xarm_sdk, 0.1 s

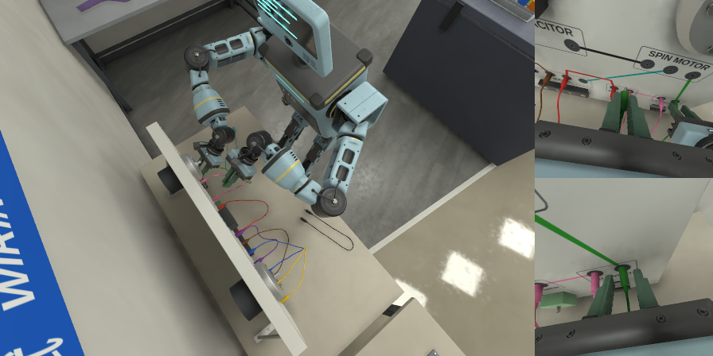R 612 -35 153, 74 -1 -67, 0 -100 1, 30. L 555 138 280, 75 0 -66, 0 -100 0, 11. Base. Camera 625 494 1133, -22 -30 -93, -80 60 -1
right.set_servo_cartesian([612.0, -35.1, 152.7, 179.3, -48.0, 0.2])
right.set_gripper_position(229)
left.set_servo_cartesian([554.6, 137.5, 279.8, 180.0, -48.4, -0.1])
left.set_gripper_position(87)
base.move(0.0, 0.0, 0.0)

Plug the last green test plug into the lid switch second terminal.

right.set_servo_cartesian([580.6, -47.9, 176.9, 179.5, -47.5, 0.1])
left.set_servo_cartesian([554.6, 130.8, 280.8, 180.0, -48.4, -0.1])
left.set_gripper_position(1)
